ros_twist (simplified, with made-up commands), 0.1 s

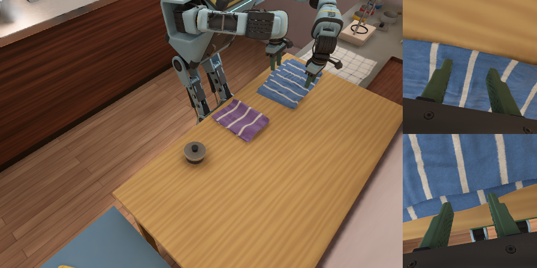R 361 75 913, 25 -1 -97, 1 -100 1, 46. L 551 82 909, 0 3 -100, 0 -100 -3, 46. Base. Camera 835 -1016 1745, -42 47 -78, 74 68 1

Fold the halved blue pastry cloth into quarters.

right_twist: {linear: {x: 0.020, y: -0.005, z: -0.067}, angular: {x: 0.00, y: 0.00, z: 0.00}}
right_gripper: {position: 0.046}
left_twist: {linear: {x: 0.009, y: -0.011, z: -0.076}, angular: {x: 0.00, y: 0.00, z: 0.00}}
left_gripper: {position: 0.046}
cmd_vel: {linear: {x: 0.000, y: 0.000}, angular: {z: 0.00}}
